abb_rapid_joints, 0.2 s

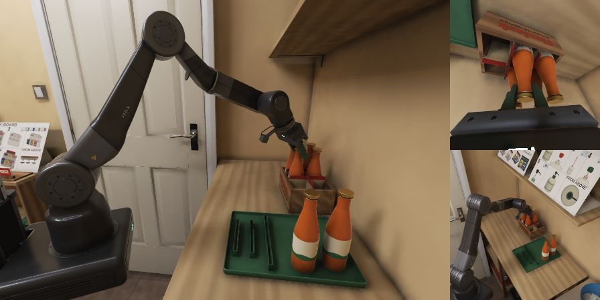R joints -5 44 68 -4 34 8, 772 -14 180, 57 1 -82, 0 100 1, 30. Torso joints 463. Base. Camera 281 -590 414, 31 90 -29, 94 -33 -1
MoveAbsJ [-4.9,43.7,67.8,-4.5,33.6,7.9], vmax, fine, tool0;
g_MoveTo 30.0;
Set_torso [462.7];
Set_base [0.0,0.0,0.0];

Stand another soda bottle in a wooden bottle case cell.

MoveAbsJ [-4.9,43.9,67.8,-4.5,33.7,7.9], vmax, fine, tool0;
g_MoveTo 48.0;
